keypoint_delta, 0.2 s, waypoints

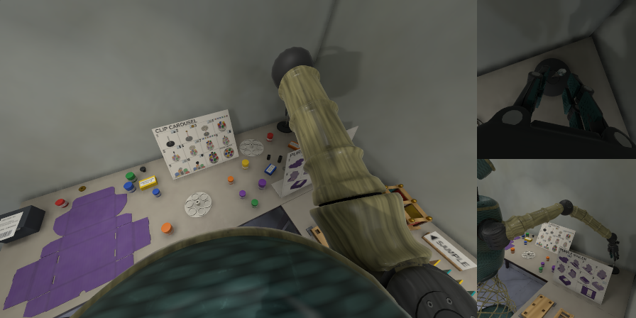R 359 624 965, 9 91 42, 98 0 -20, 35. Base. Camera 780, 0 76 65, 100 0 0

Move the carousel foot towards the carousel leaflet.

R502513516501499501501499501 B500500500
